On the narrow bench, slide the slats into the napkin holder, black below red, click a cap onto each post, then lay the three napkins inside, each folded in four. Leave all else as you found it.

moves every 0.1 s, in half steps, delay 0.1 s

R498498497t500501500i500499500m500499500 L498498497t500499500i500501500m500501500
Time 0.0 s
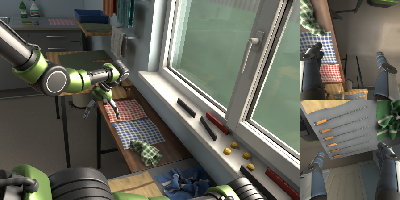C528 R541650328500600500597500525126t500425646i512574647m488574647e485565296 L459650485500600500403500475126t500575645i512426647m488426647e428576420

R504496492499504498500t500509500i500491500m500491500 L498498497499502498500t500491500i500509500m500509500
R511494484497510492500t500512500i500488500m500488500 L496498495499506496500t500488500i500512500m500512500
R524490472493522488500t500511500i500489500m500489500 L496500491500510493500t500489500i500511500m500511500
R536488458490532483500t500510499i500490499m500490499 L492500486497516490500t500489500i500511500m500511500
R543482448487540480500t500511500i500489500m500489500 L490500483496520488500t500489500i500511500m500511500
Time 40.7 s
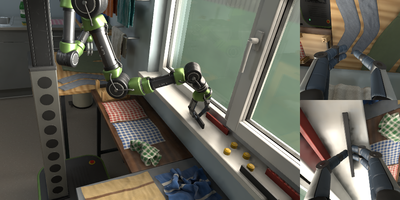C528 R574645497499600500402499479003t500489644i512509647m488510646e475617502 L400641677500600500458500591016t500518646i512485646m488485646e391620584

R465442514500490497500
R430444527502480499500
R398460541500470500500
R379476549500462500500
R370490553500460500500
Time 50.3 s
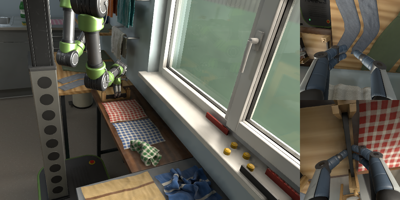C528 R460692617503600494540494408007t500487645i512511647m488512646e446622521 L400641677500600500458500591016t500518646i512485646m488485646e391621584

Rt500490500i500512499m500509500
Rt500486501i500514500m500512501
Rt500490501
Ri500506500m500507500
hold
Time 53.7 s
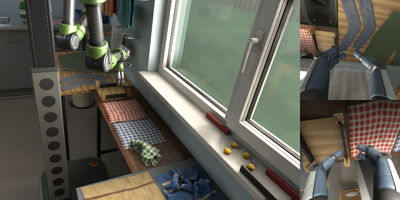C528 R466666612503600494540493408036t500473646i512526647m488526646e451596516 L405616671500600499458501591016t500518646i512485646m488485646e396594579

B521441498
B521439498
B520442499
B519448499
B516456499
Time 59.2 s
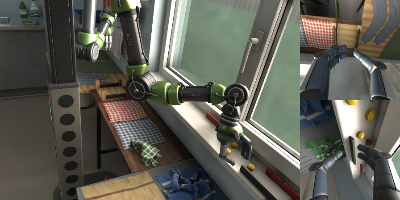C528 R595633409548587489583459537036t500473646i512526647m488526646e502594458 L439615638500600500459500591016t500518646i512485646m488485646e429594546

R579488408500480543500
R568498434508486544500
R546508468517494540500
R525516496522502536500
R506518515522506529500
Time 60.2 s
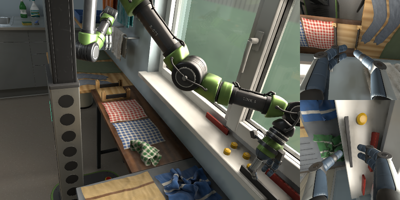C528 R609636397511599505590487542036t500473646i512526647m488526646e541568439 L439615638500600500459500591016t500518646i512485646m488485646e429594546

hold
hold
hold
hold
R494496502
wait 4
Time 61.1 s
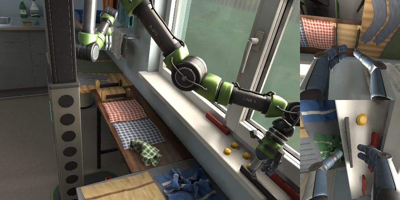C528 R609636398511599505590487542036t500473646i512526647m488526646e541569439 L439615638500600500459500591016t500518646i512485646m488485646e429594546

R498504501t500505500i500495500m500495500
R498512501
R500524500498502501500t500505500i500495500
R500534500t500503499
R502536499t500509497i500494498m500494498
R502536499t500503500i500498500m500498500
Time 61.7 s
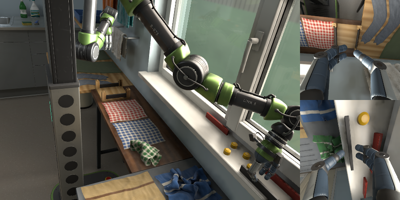C528 R609640397511599505590488541025t500479645i512521646m488521646e542567438 L439615638500600500459500591016t500518646i512485646m488485646e429594546

R500530500t500506499i500496499m500495499
R500522500500500500500t500496502i500502501m500502501
Rt500496501
hold
hold
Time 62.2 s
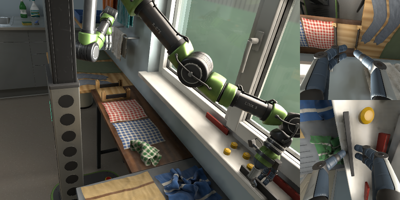C528 R610646397511599505590489541022t500480645i512519646m488519646e545564437 L439615638500600500459500591016t500518646i512485646m488485646e429594546

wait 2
Rt500505500i500495500m500496500
R496498501
Rt500505500m500495500
Rt500505500i500495500m500495500
Rt500505500i500495500m500495500
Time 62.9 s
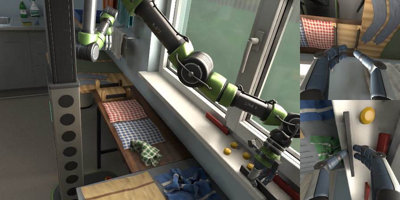C528 R610646397511599505590489541014t500484645i512515646m488516646e545564437 L439615638500600500459500591016t500518646i512485646m488485646e429594546

Rt500505500i500495500m500495500
Rt500505500i500495500m500495500
Rt500501500i500499500m500499500
Rt500512494i500491496m500491496
Rt500523486i500482490m500482491
Rt500530480i500475486m500476487
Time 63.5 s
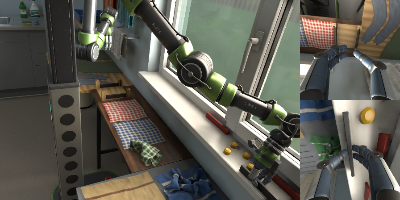C528 R610646397511599505590489541006t500488646i512511647m488512647e545564437 L439615638500600500459500591016t500518646i512485646m488485646e429594546

Rt500528482i500476487
hold
hold
Rt500527484
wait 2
R494474499
R488454497500498500500
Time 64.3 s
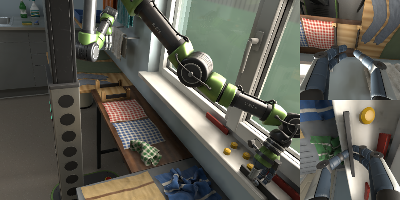C528 R610646397511599505590489541003t500491644i512511646m488511646e545564437 L439615638500600500459500591016t500518646i512485646m488485646e429594546

R474444492501492492500
R456448491501482482500
R437456503499472476500
R424462519497462472500
R418462544492458476500
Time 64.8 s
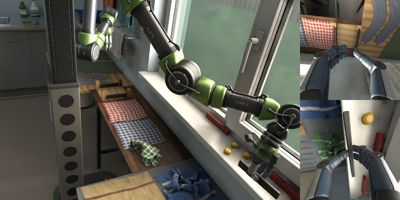C528 R605638396517598506586482548003t500491644i512511646m488511646e534575440 L439615638500600500459500591016t500518646i512485646m488485646e429594546

R418462564489454478500
R423462588485452486500
R427462603483452490500
R434466615482452496500
R441470625482452499500
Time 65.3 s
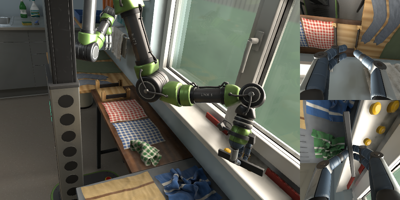C528 R591630408528596506565476572003t500491644i512511646m488511646e510591453 L439615638500600500459500591016t500518646i512485646m488485646e429594546

R450476630481452502500
R457480632481452504500
R462486636480452507500
R467492635482452509500
R471498637482452509500
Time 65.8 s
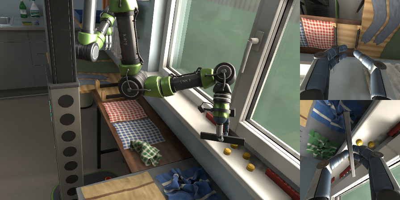C528 R581626433526597502538488592003t500491644i512511646m488511646e493596465 L439615638500600500459500591016t500518646i512485646m488485646e429594546

R472502639482452509500t500526485i500475487m500476487
R473508640480452507500
R473510640482452506500
R470512640482452506500
R467514640485452506500
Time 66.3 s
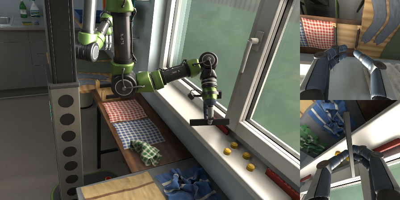C528 R575626460521598495507503600003t500490644i512511646m488511646e483597468 L439615638500600500459500591016t500518646i512485646m488485646e429594546

R465516639485452506500
R459516638485450506500
R453518638486450505500
R448518637488450504500
R440516633489450506500
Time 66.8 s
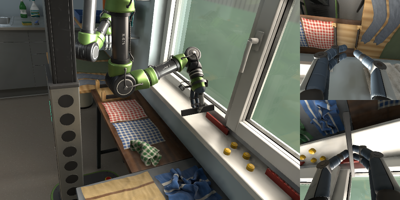C528 R568629488519598490474515595003t500490644i512511646m488511646e480597468 L439615638500600500459500591016t500518646i512485646m488485646e429594546

R437516625492452506500
R450510590494464505500
hold
hold
hold
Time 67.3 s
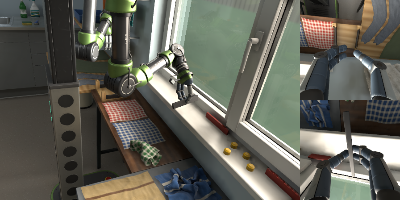C528 R558632509519597489448520583003t500490644i512511646m488511646e480597468 L439615639500600500459500591016t500518646i512485646m488485646e429594546

hold
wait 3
R499500498
hold
hold
R475504534500484503500
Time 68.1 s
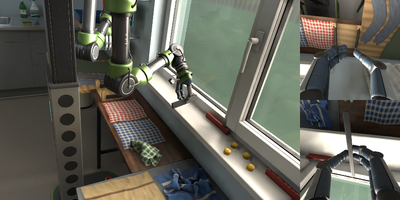C528 R558632510519598490447519583003t500490644i512511646m488511646e480597468 L439615639500600500459500591016t500518646i512485646m488485646e429594546

R449506568498468507500
R427508595497456512500
R416506601498452514500
R412504596499452516500m500475486
R412502589502450519500
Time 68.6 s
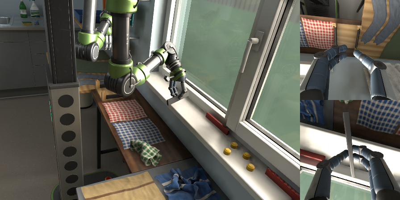C528 R549634522516598491431518571003t500490644i512511646m488511646e481597469 L439615638500600500459500591016t500518646i512485646m488485646e429594546

R415498579503452520500
R419494571504452522500
R424488565505454524500
R427486560506454525500
R435484557508454524500
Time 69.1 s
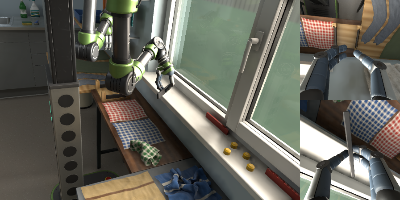C528 R532634538505600496411507545003t500490644i512511646m488511646e481597470 L439615639500600500459500591016t500518646i512485646m488485646e429594546

R441484555508454524500
R447482555510452523500
R452484559511452522500
R458488567512452519500
R464494575512452516500t500525485i500475486
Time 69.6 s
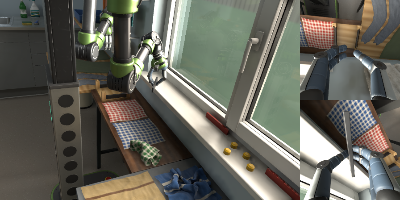C528 R520631550490599500402490514003t500490644i512511646m488511646e482597474 L439615639500600500459500591016t500518646i512485646m488485646e429594546

R466506591512452513500
R466518608511454512500
R460536620508458507500
R457552625505464504500
R447564623502468499500
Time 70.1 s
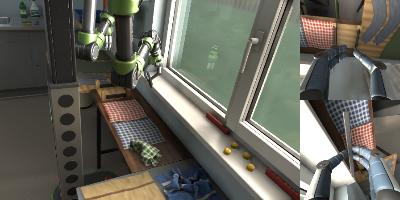C528 R513632568480598501404481482003t500490644i512510646m488511646e484595484 L439615639500600500459500591016t500518646i512485646m488485646e429594546

R441572615499474496500
R433572601497478492500
R433570583496480491500
R438558564497484492500
R448546544498488494500
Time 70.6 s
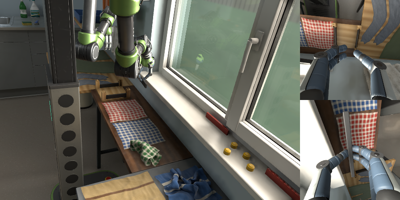C528 R502646590483598496408483464003t500490644i512510646m488511646e484591500 L439615639500600500459500591016t500518646i512485646m488485646e429594546

R466528525
R483514510500496497500
R494504502
hold
R499498498500500500500
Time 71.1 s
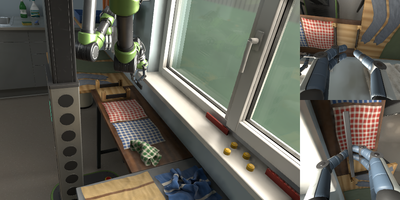C528 R495652596486599494410485459003t500490644i512510646m488511646e482589506 L439615639500600500459500591016t500518646i512485646m488485646e429594546

hold
hold
hold
B500506500
B500516500
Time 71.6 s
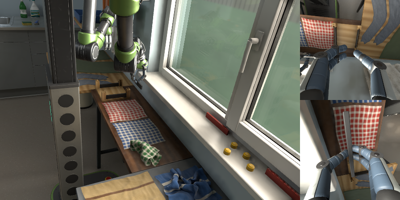C528 R495652596486599494410485459003t500490644i512510646m488511646e482588507 L439615639500600500459500591016t500518646i512485646m488485646e429594546

B500528500
B500538500
B500547500
B500554500
Rt500525486 B499557500
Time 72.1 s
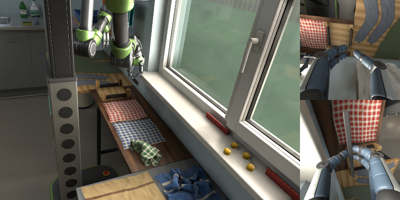C528 R488652612486599494410485459003t500490644i512510646m488511646e476588520 L432615655500600500459500591016t500518646i512485646m488485646e422594559

B499557500
B499555500
B500551500
B500545500
B500536500
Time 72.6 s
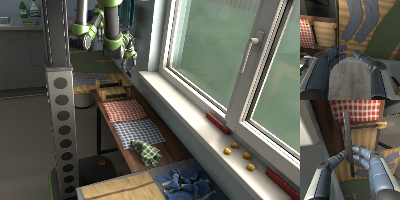C528 R475652638486599494410485459003t500490644i512510646m488511646e463589546 L419615681500600500459500591016t500518646i512485646m488485646e410594585

B500526500
B500514500
hold
hold
hold
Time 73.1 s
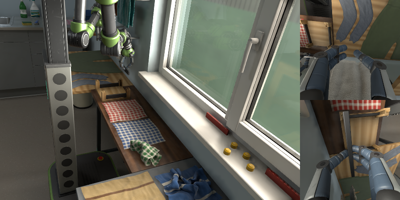C528 R471652647486599494410485459003t500490644i512510646m488511646e458589556 L415615689500600500459500591016t500518646i512485646m488485646e405594596

hold
hold
hold
hold
hold
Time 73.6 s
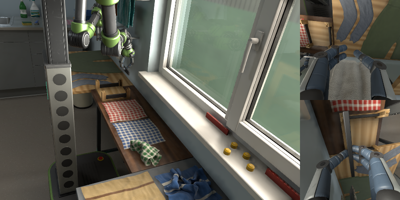C528 R471652647486599494410485459003t500490644i512510646m488511646e458588557 L415615689500600500459500591016t500518646i512485646m488485646e405594596

hold
hold
hold
hold
hold
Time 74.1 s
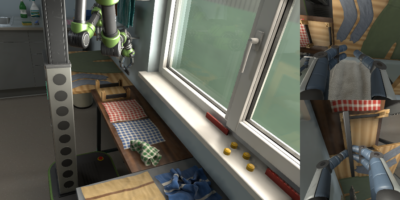C528 R472652646486599494410485459003t500490644i512510646m488511646e458588557 L416615689500600500459500591016t500518646i512485646m488485646e405594596

R499500498
R499508496e500510500 L499508496e500508500
R499522496e500524500 L499522496e500524500
R499542496e500540500 L499542496e499540498
R500558497e501550502 L499558496e499550496
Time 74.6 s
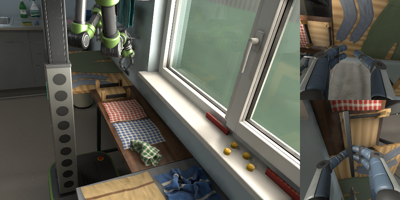C528 R471654646486599494410485459003t500490644i512510646m488511646e458590557 L415617689500600500459500591016t500518646i512485646m488485646e405595596

R499564498e501556502 L499564498e499554496
R499562498e500556500 L499562498e499556496
R499558498e500556500 L499558498e499556498
R498554497e500556500 L499554496e500556500
R499552496e500556500 L499552496e500556500
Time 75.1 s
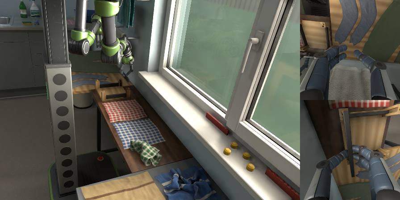C528 R471667647486599494410485459003t500490644i512510646m488511646e458600557 L415629689500600500459500591016t500518646i512485646m488485646e405605595

R499546496e500556500 L499546496e501558504
R500534497e500550500 L499534496e502552506
L499518498
Rt500525487i500475486m500474485
L499500498
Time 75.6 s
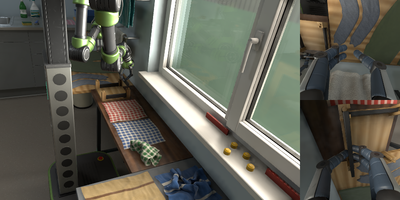C528 R472674646486599494410485459003t500490644i512510646m488511646e458610557 L416637689500600500459500591016t500518646i512485646m488485646e405616596

hold
hold
R498502497
R498506497
R496510498t500526486m500476487
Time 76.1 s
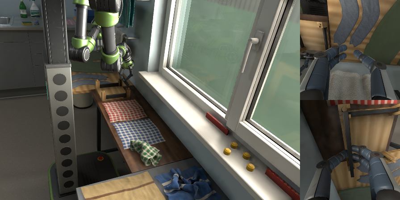C528 R472674646486599494410485459003t500489645i512510645m488510645e458611557 L415637689500600500459500591016t500518646i512485646m488485646e405616596

R498514497
R498512497499500498500
R499508498
hold
hold
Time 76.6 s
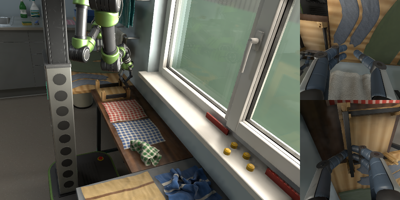C528 R471677646487599493410485459003t500489645i512510645m488510645e458610557 L415637689500600500459500591016t500518646i512485646m488485646e405616596

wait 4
R498502497
R498504497
R499508498
R500510497
R500512497
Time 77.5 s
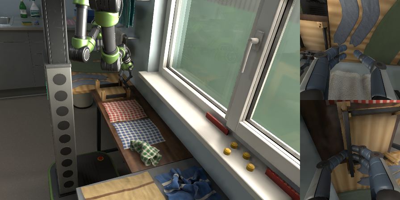C528 R471677646487599493410485459003t500489645i512510645m488510645e458610557 L415637689500600500459500591016t500518646i512485646m488485646e405616596

R500514497
R499514498
R499514498
R498514497
R498514497
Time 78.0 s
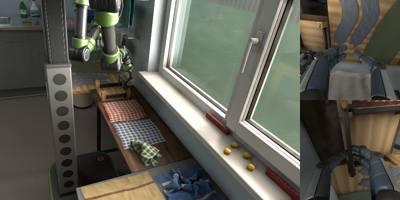C528 R471680647487599493410485459003t500489645i512510645m488510645e458610558 L416637689500600500459500591016t500518646i512485646m488485646e405616596

R498516497
R498516497
R499516498
R500514497
R500516497
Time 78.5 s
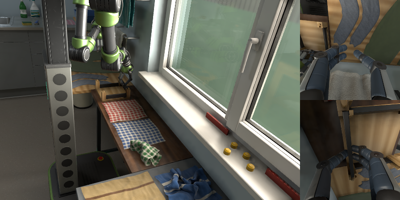C528 R471683646487599493410485459003t500489645i512510645m488510645e458610558 L416637689500600500459500591016t500518646i512485646m488485646e405616596

R500516497
R500516497
R500516497501500502500
R500516497
R500516497
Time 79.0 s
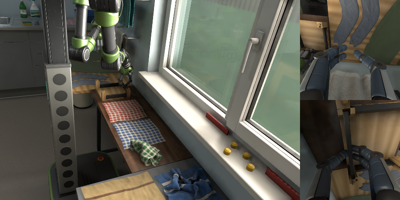C528 R471686646487599493410485459003t500489645i512510645m488510645e458610559 L415637689500600500459500591016t500518646i512485646m488485646e405616596

R499514498
R499516498
R499516498
R499516498
R499514498
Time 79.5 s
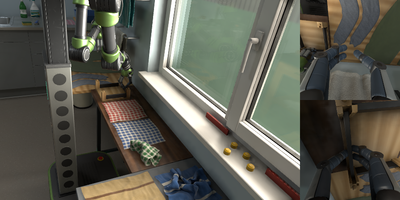C528 R471690646486599493410485459003t500489645i512510645m488510645e458609560 L415637689500600500459500591016t500518646i512485646m488485646e405616596

R499514498
R499514498
R500516497
R500514497
R499498498
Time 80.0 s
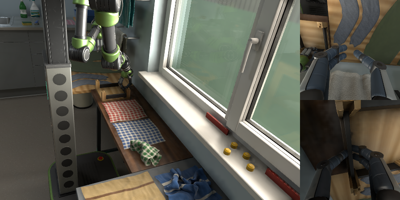C528 R471692647486599493410485459003t500490645i512510645m488510645e459609561 L415637689500600500459500591016t500518646i512485646m488485646e405616596

hold
hold
hold
hold
hold
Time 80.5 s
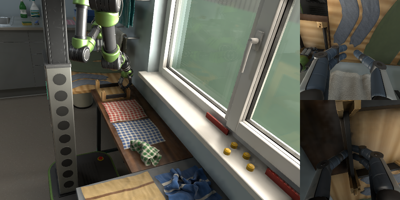C528 R471692647486599493410485459003t500489645i512510645m488510645e458609561 L415637689500600500459500591016t500518646i512485646m488485646e405616596

Rt500519491i500483492m500482492
R500500497t500506498i500495498m500495498
Rt500499500i500501500m500501500
Rt500498500i500502500m500502500
Rt500497500i500503500m500503500
Rt500495500i500504500m500504500
Rt500489500i500510500m500510500
Rm500508500
hold
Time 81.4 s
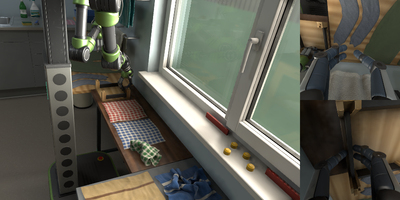C528 R471692646486599493410485459017t500482645i512516646m488516646e459609561 L415637689500600500459500591016t500518646i512485646m488485646e405616596

hold
Rm500502501
R499498498
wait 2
R499496498
R499488498e500490500 L499488498e500490500
R498472497e500472500 L499472498e500474500
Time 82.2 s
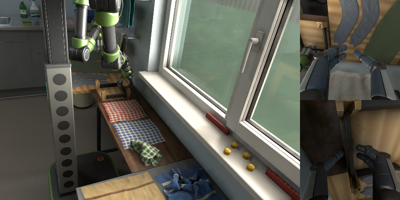C528 R471692647486599493410485459030t500476645i512523646m488523647e459609561 L415637689500600500459500591016t500518646i512485646m488485646e405616596

R498452497e500456500 L499450498e501456502
R498436497e499446498 L499436496e501446504
R500432497e499444498 L499430496e501444504
R500434497e499444498 L499432496e501444504
R500438497e500444500 L499438498e500444503
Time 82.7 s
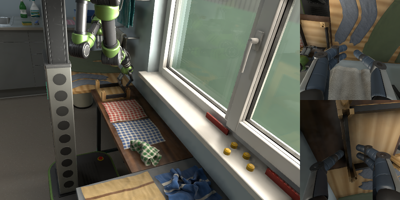C528 R471683646486599494410485459030t500476645i512523646m488523647e458601560 L415628689500600500459500591016t500518646i512485646m488485646e405609596

R499444498e500442503 L499444498e500444500
R499454498e499440506 L499454498e498442494
R499470498e499456506 Le498458494
hold
hold
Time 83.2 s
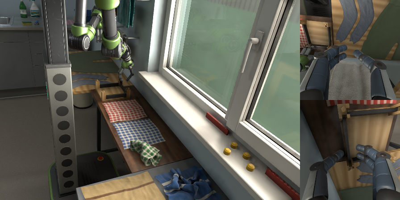C528 R471673647486599493410485459030t500476645i512523646m488523647e459590560 L416618689500600500459500591016t500518646i512485646m488485646e405598596

hold
hold
R496490485501508502500m500499499
R494480469504516502500t500508498i500495499m500493498
R495466444505530504500t500502501i500498501m500496500
